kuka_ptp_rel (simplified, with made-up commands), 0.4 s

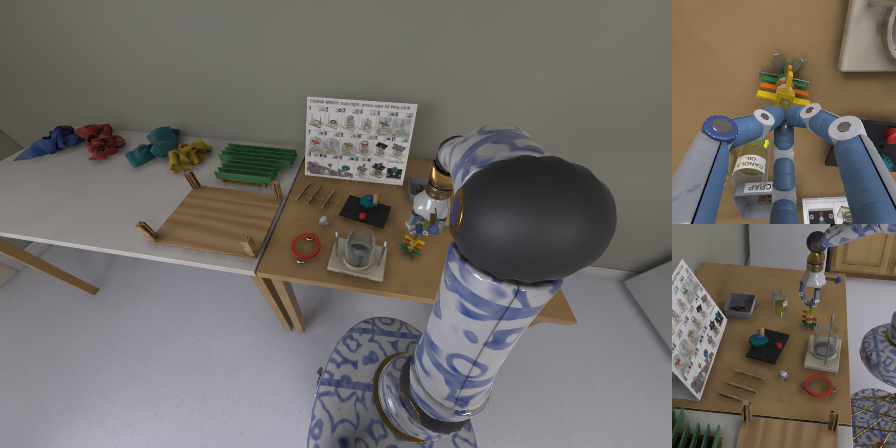R joints -36 11 -46 113 9 60 -66, 438 -36 111, 0 0 -100, 62 78 0, 2, tips 0 -9 146, 8 5 146, -8 5 146. Torso joints 405. Base. Camera 16 160 624, 63 7 -77, 11 -99 0

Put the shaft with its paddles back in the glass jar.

PTP_REL {A1 -0.16, A2 -0.45, A3 -0.04, A4 -0.42, A5 -0.42, A6 0.70, A7 0.38}
GRIP(3.9)
SET_thumb({thumb_x 0.0, thumb_y 6.9, thumb_z -4.5})
SET_index({index_x -9.1, index_y -5.4, index_z -8.5})
SET_middle({middle_x 9.8, middle_y -4.6, middle_z -8.4})
